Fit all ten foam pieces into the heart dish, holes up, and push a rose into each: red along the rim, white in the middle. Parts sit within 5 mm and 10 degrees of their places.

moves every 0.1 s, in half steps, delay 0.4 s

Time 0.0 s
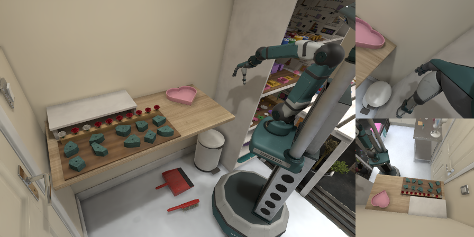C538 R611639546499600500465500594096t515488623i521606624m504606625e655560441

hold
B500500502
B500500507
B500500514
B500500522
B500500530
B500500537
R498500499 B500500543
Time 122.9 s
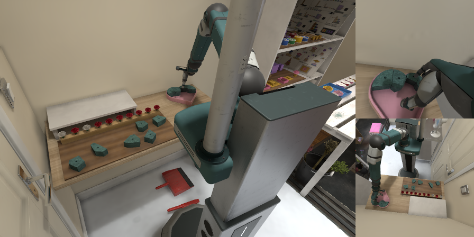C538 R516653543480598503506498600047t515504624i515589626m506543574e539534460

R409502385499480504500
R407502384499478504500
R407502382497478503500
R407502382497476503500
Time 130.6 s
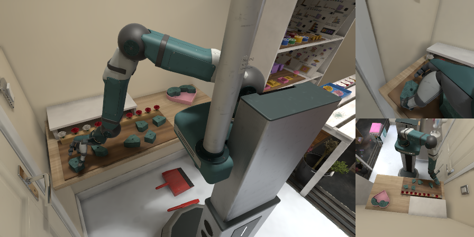C538 R398666389465585460424500565046t515505625i515589626m506543574e472542390

R496496492542444488500
R498498493540442492500
R500498494541442496500
R502500492542444501500
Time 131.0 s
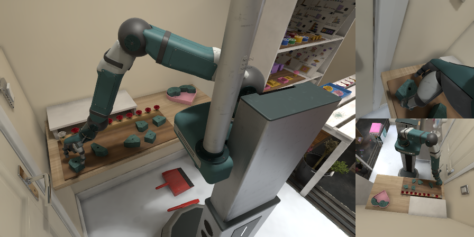C538 R398666388492598480406500535046t515505625i515589626m506543574e473538389

R503502490542444507500
R504502493541444511500
R508504494544446514500
R508502494544448520500
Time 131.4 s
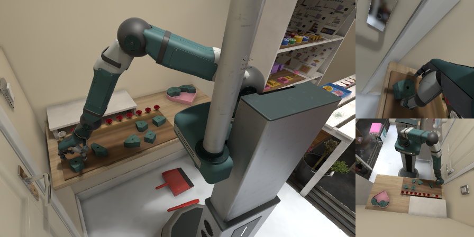C538 R398665388500600508400500495046t515505625i515589626m506543574e473538387

R508504494543454524500
R508504496540460527500
R507510498534468525500
R506516500525478521500
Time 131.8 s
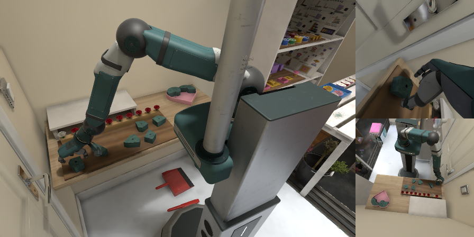C538 R398666388483592535410500457046t515505625i515589626m506543574e473538385

R504524499515488513500
R502528501506494506500
R500524500
hold
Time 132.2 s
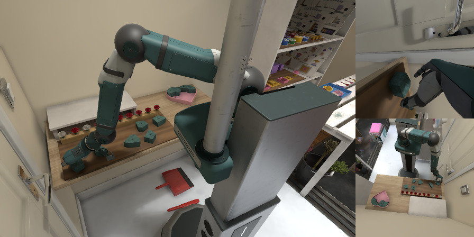C538 R399666387457576550424500435046t515505625i515589626m506543574e472541383

hold
hold
hold
hold
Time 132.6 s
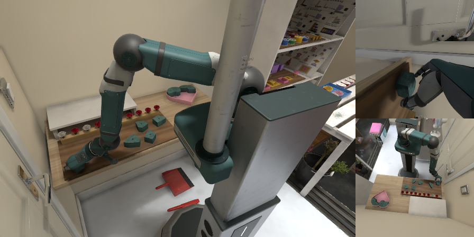C538 R399671388452571551427500432046t515505625i515589626m506543574e471547382

hold
R500496500
R500486500
R500474500
R500460500
R502452501
R499446502495504496500
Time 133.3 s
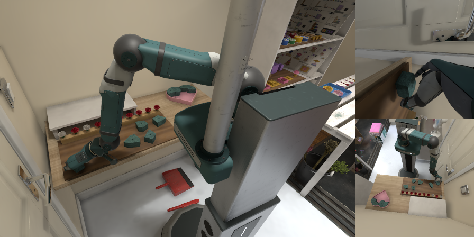C538 R399671387452571551427500432046t515505625i515589626m506543574e471547382

R497448503488510490500
R494468505478518483500
R495492503472524476500
R495508503471528478500
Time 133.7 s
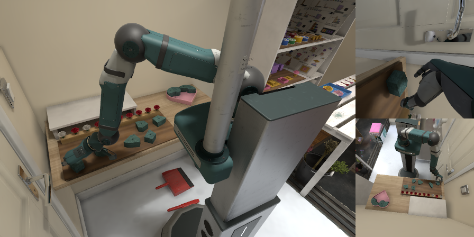C538 R399662387452571551427500432046t515505625i515589626m506543574e472540382

R495510503474526481500
R497510503481522488500
R497506501488514492500
R499504502493508496500
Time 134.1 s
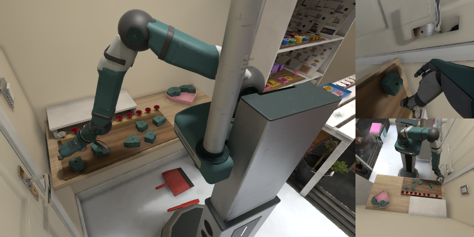C538 R398658387469584544418500442046t515505625i515589626m506543574e475532383

hold
hold
hold
R503502499505494504500t500504500i500498500
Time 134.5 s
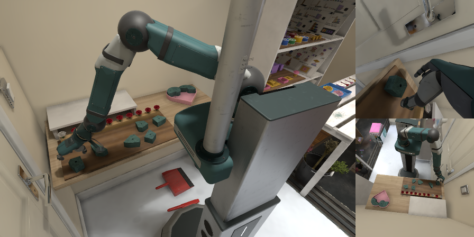C538 R398660388481591537411500454046t515505625i515589626m506543574e475533384

R503506497510488507500
R505514497517480512500t500503500
R507520498524476516500i500498500
R509524497527474519500t500501500i500499500
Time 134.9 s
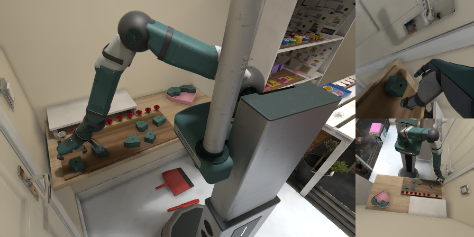C538 R398660388482591536411500454046t515505625i515589626m506543574e475533384

R508524496527476519500i500498500
R505528497522482516500t500501500i500500499
R504530499513488511500t500499500i500499500
R503530499506494506500t500502500m500500499
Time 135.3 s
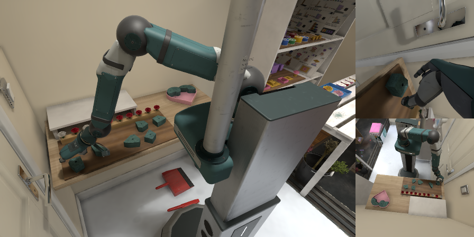C538 R399663388468584545419500442042t515508625i515587626m506543574e474536383

R503526499t500499500m500500501
R500516500
Rt500499500
hold
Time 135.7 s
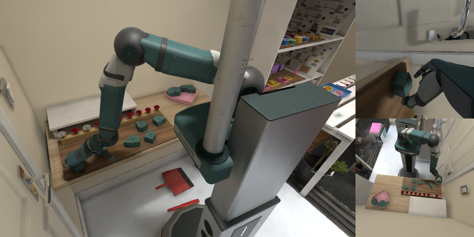C538 R399668387455573551426501433041t515508625i515586626m506543574e472543382

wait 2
R500498500
hold
R500496500
R500486500
R500474500
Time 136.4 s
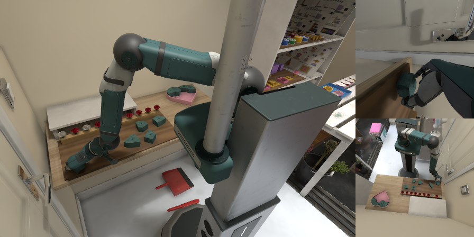C538 R399671387454573551426500433041t515508625i515585626m506543575e471546382

R502462501
R502452501
R500446500495504496500
R497448501488510490500
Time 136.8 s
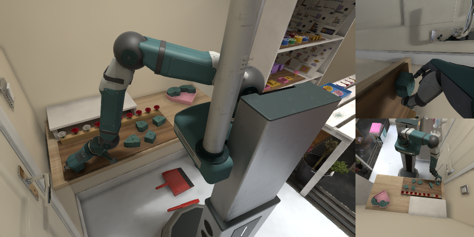C538 R399669387454573551426500433041t515508625i515585626m506543575e471545382

R499470504480518483500
R499492504473524479500
R497506503473526481500
R497512501476526484500
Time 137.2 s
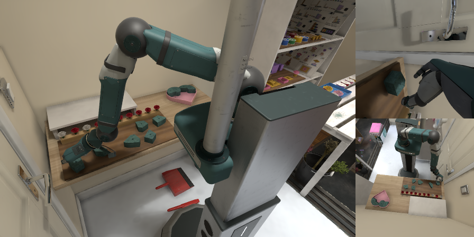C538 R399658387458576549424500435041t515508625i515585626m506543575e475534382

R499510502483520488500
R501508503488514492500
hold
hold
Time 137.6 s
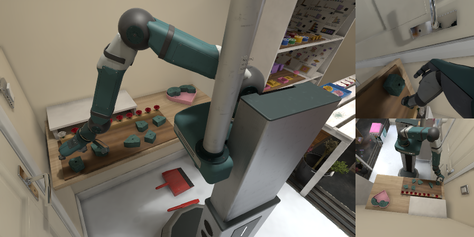C538 R400659387476589540414500449041t515508625i515585626m506543575e475532383

hold
R501504498507492504500
R501510496514484509500
R503520497522476516500
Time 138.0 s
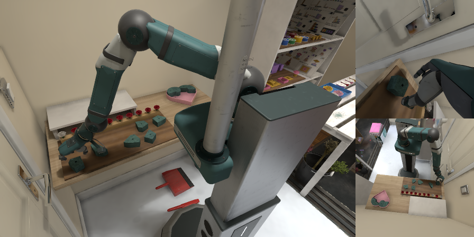C538 R400660387482591536411500454041t515508625i515585626m506543575e475533384

R505526497529470520500
R505534497529472522500
R503534497524480518500
R503536499513488511500
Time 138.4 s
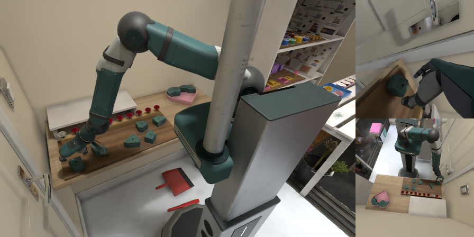C538 R400661387475588540415500448041t515508625i515585626m506543575e475534383

R503532499
R502520501
R500506500
hold
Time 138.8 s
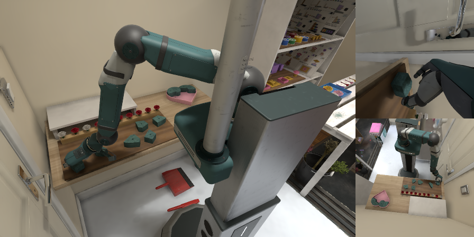C538 R400668387456575550425501434041t515508625i515585626m506543575e472543382

hold
Rt500510500i500490500
hold
Rt500510500i500490500
Rt500509500i500493500
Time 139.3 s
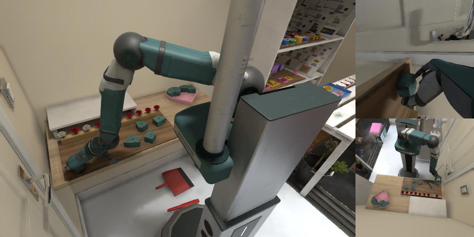C538 R400671387456574550425501433041t515508625i515585626m506543575e471545382

Rt500499499i500496499m500500499
Rm500500498
R500500500496502499500m500500497
R500500500492508493500t500503500i500496500
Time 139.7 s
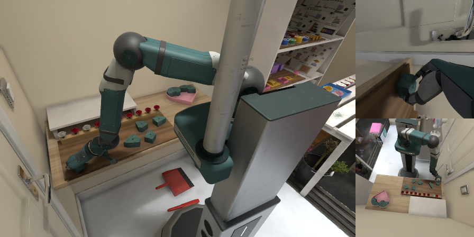C538 R400671387456574550425500433028t515517625i515576626m506543575e471545382

R497500501483514486500m500500498
R495498503474524481500
R492498504467532477500
R494498505465536478500t501503500
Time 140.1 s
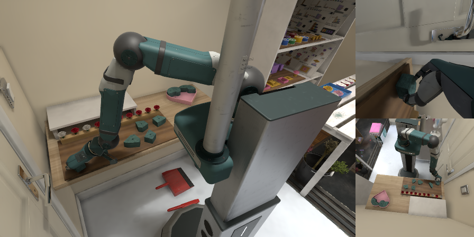C538 R400671387458577549424500435029t515515624i515574625m506543572e471545382

R494496505466540481500m500500499
R494498505465542485500
R496498505466542487500
R496498505467544492500
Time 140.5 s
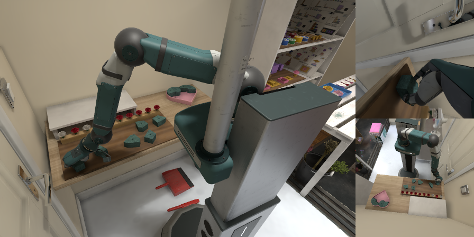C538 R399671387476589540414500449028t514515624i515573626m506543571e472543383

R498498506466546493500
R498498508468546496500
R499500508469546499500
R500500506468546502500
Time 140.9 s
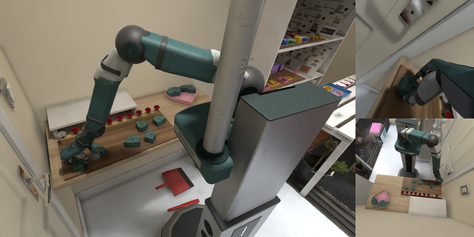C538 R399671387495598521403500476028t515516624i515573626m506543570e472542385

R503500505469544505500
R503500505470542507500
R503500505475534507500t500504499i500496499
R503502505481524507500
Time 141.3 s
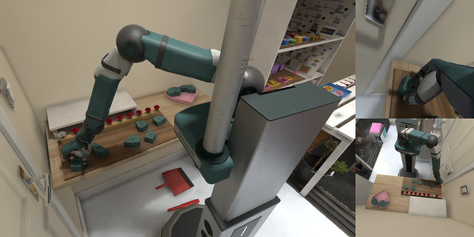C538 R399671388500600498400500509027t515516624i515573626m506543570e472542387

R501500503490514505500
R501500503495506503500
hold
hold
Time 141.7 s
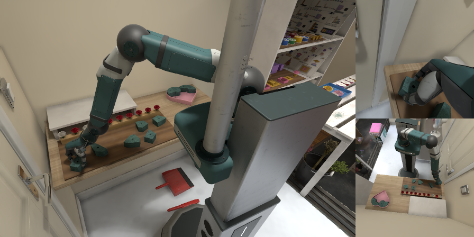C538 R399671388492597479407500536026t515516624i515572625m506543570e472542389

hold
R500500500496506501500
R502500501492510504500
R502494501497502501500
R501486498508490496500
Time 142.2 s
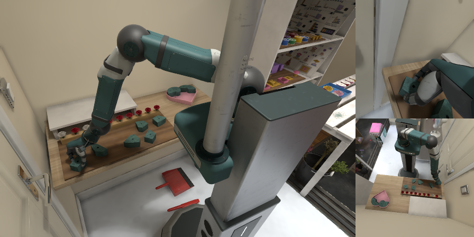C538 R399671388490597476408500540026t515517624i515572625m506543570e472542389

R497472497514482494500
R497456497514480494500
R498436499509488497500
R503424503
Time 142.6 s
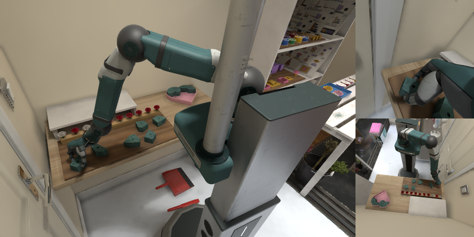C538 R399670388488596475409500542026t515517624i515572625m506543570e472541389

R521426526500504500500
R539438555500510500500
R561462585500518500500
R576486604501522498500
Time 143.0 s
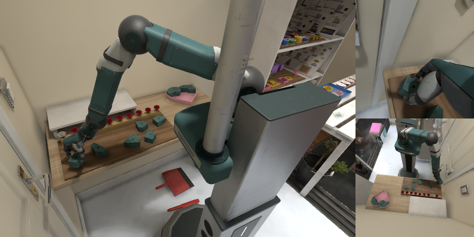C538 R399662388494598482405500532025t515517624i515572625m506543570e474535388

R583500615501526498500
R584502619501528498500
R586500620500528500500
R588500620500528500500
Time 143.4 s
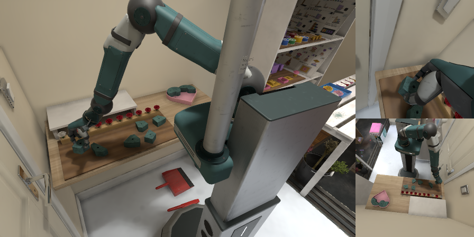C538 R406650398492598482408499539025t515517624i515572625m506543570e481522393

R588502620501530498500
R587502622501532498500
R587500622501532498500
R587500622500532500500
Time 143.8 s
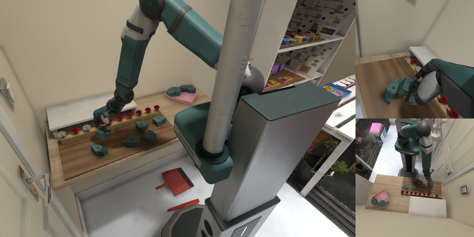C538 R423650421489598484417500555025t515517624i515571625m506543570e487517405

R588500620502532501500
R590500621503532499500
R591500623501532498500
R589500623501532498500
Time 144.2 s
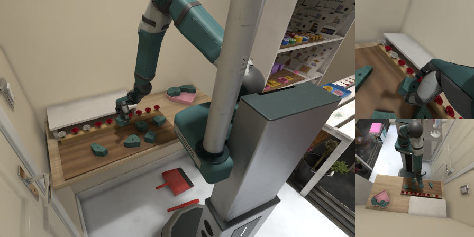C538 R441650444486598486431500572025t515517624i515571625m506543570e495515418

R589502623500532500500
R589502623502530501500
R590500621503530499500
R592500620501528498500
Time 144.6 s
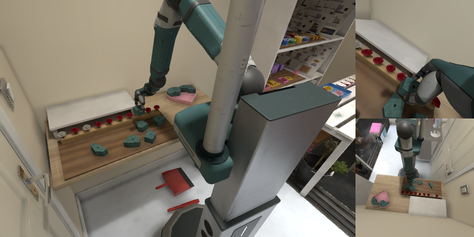C538 R458649467483598490448500586025t515517624i515571625m506543570e505515430

R591500622501528498500
R591500622502526501500
R590500621502526501500
R590500621502524501500
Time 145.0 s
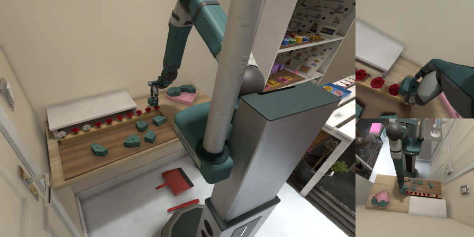C538 R477649494481598494470500596025t515517624i515571625m506543570e518518443

R590500619501522498500
R591500617501520498500
R587504616502520501500
R583512608502518501500
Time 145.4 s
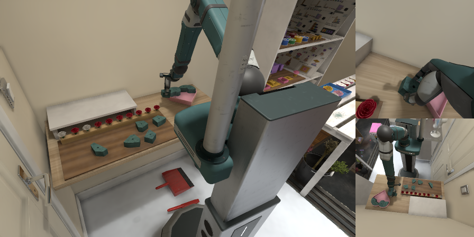C538 R492649515481598497486500599025t515517624i515571625m506543570e526521449

R571528592502514501500
R558540575502512501500
R540546553
R526538531503504499500
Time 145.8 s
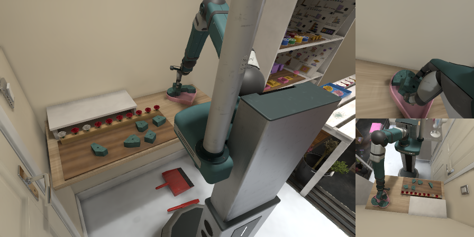C538 R512650541481598500503500600025t515518624i515571625m506543570e538532459

R513524512
hold
R502502501500500500500
hold
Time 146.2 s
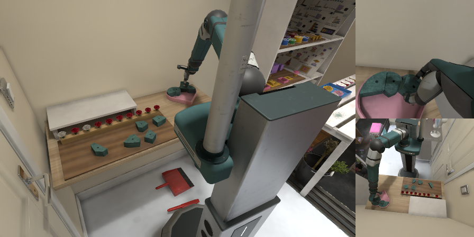C538 R522657554481598501510501599025t515518624i515571625m506543570e541542463

R500500500
hold
hold
R498502499501496496500
